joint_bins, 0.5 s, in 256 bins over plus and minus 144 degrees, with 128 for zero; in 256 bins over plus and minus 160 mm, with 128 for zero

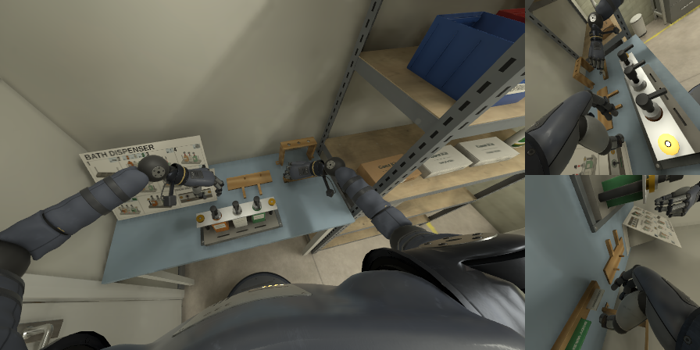R joints 11 36 -18 83 79 -48 -111, 556 -264 60, 64 -1 -77, 0 100 -1, 32, tips 15 14 124, 15 79 125, 6 43 74, -10 40 66, -21 39 59. L joints 54 44 -74 101 83 -52 -33, 471 96 158, 0 0 -100, -18 98 0, 34, tips 15 -22 125, 23 -71 126, 6 -71 125, -10 -40 66, -22 -39 60. Torso joints 889. Base. Camera 120 -17 730, 56 -13 -82, -23 -97 0

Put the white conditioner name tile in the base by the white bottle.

128 127 128 125 130 129 124 87 128 128 128 128 128 128 128 128 128 128 128 128 128 128 128 128 128 128 128 128 128 128 89 128 128 128 128 128 128 128 128 128 128 128 128 128 128 128 128 128 128 128
